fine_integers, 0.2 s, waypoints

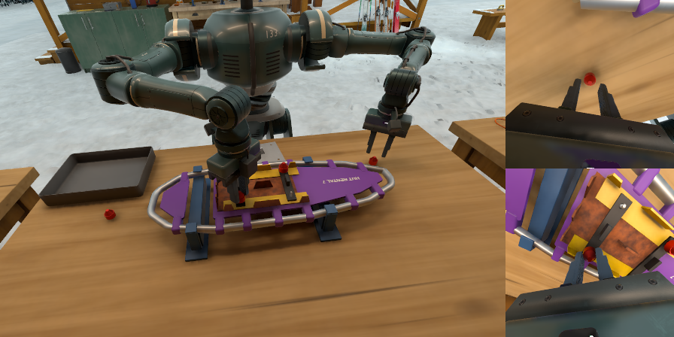R 525 -77 107, 0 1 -100, -72 70 0, 22. L 349 350 52, 0 0 -100, -60 -80 0, 32. Base. Camera 917 -69 501, -77 5 -64, 10 99 -4
52464,-7689,10735,-12219,28906,89,2220,34927,34958,5165,29761,-9957,-6,3234,0,0,0

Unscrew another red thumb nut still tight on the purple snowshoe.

52460,-7687,10720,-5671,30855,76,3720,34929,34957,5172,29760,-9953,-4,3234,-11,5,0
